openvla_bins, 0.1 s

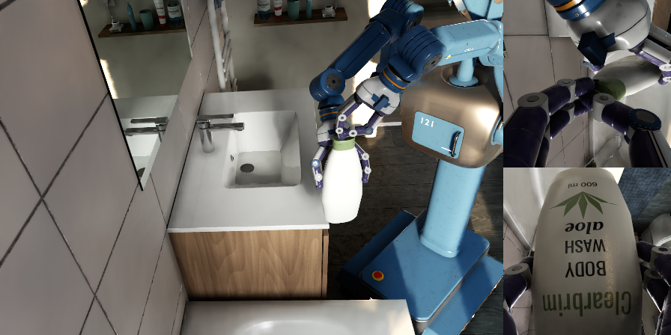R 222 29 1037, 15 99 -5, 99 -15 4, 93, tips 0 -58 146, 12 54 147, -12 50 147. L 208 -79 958, -50 63 60, 86 46 23, 0, tips 0 1 142, 12 -1 145, -12 -2 145. Camera 1796, -9 -78 -62

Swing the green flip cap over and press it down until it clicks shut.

128 128 128 128 128 128 157 128 128 128 128 128 128 128 128 128 128 126 126 128 128 128 0 128 132 130 128 124 130 128 124 130
